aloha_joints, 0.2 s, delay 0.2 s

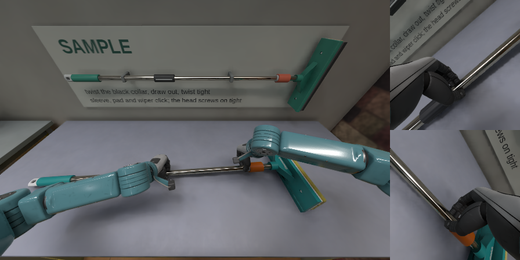R joints 79 47 -84 116 49 -85 61, 476 -206 61, -22 -18 -96, 97 8 -23, 14, tips 19 33 123, 22 62 125, 7 62 125. L joints 54 41 -72 128 15 -85 79, 453 120 44, 8 -9 -99, -100 -1 -8, 15, tips 19 -35 123, 22 -64 125, 7 -64 125. Torso joints 270. Base. Head 0 41. Camera 168 0 532, 75 0 -66, 0 -100 0
[0.937, 0.723, -1.254, 2.242, 0.270, -1.491, 1.383, 0.15, 0.019, -0.035, 0.123, 0.022, -0.064, 0.125, 0.007, -0.064, 0.125, 1.376, 0.821, -1.466, 2.023, 0.854, -1.478, 1.070, 0.15, 0.019, 0.033, 0.123, 0.022, 0.062, 0.125, 0.007, 0.062, 0.125, 0.270, 0.000, 0.000, 0.000, 0.001, 0.720]

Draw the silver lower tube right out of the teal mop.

[0.928, 0.728, -1.244, 2.243, 0.269, -1.485, 1.377, 0.00, 0.018, -0.050, 0.118, 0.020, -0.050, 0.121, 0.004, -0.059, 0.123, 1.370, 0.814, -1.458, 2.023, 0.850, -1.488, 1.069, 0.01, 0.017, 0.054, 0.115, 0.020, 0.046, 0.119, 0.005, 0.054, 0.122, 0.270, 0.000, 0.000, 0.000, 0.002, 0.720]
